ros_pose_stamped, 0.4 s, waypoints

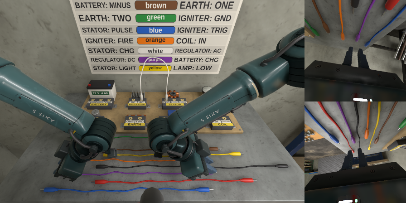R 316 -168 54, 1 -71 -71, 100 1 0, 17. L 312 263 55, -1 70 -71, -100 -2 0, 17. Base. Head 0 40. Camera 114 0 468, 76 0 -64, 0 -100 0
right_pose: {position: {x: 0.3160, y: -0.1679, z: 0.0537}, orientation: {x: 0.650, y: 0.657, z: -0.268, w: 0.271}}
right_gripper: {position: 0.0169}
left_pose: {position: {x: 0.3116, y: 0.2628, z: 0.0546}, orientation: {x: -0.659, y: 0.649, z: 0.271, w: 0.267}}
left_gripper: {position: 0.0169}
base: {forward: 0.0000, left: 0.0000, turn_left: 0.000}
head: {pan: -0.001, tilt: 0.701}

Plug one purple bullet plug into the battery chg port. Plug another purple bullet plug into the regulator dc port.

right_pose: {position: {x: 0.3166, y: -0.1679, z: 0.0165}, orientation: {x: 0.651, y: 0.657, z: -0.267, w: 0.270}}
left_pose: {position: {x: 0.3114, y: 0.2638, z: 0.0162}, orientation: {x: -0.659, y: 0.649, z: 0.271, w: 0.267}}
base: {forward: 0.0001, left: -0.0001, turn_left: 0.000}
